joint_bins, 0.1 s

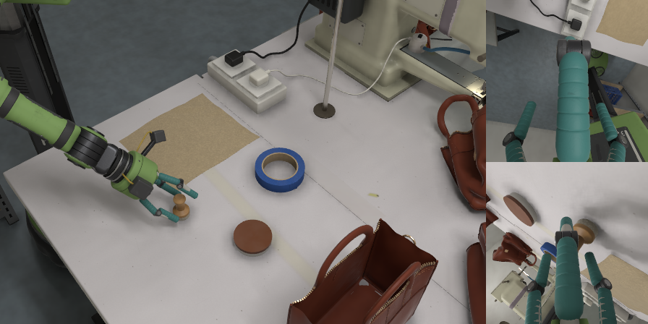R joints 38 96 -82 98 128 -3 49, 433 -521 48, 69 6 -72, -71 -6 -70, 60. L joints 129 5 -104 64 -51 98 -123, 477 -5 412, 0 0 -100, 0 -100 0, 102. Torso joints 700. Camera 629 -1184 935, -7 66 -75, 100 9 -1

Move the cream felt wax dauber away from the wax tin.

128 128 128 128 128 128 128 149 128 128 128 128 128 128 128 255 128
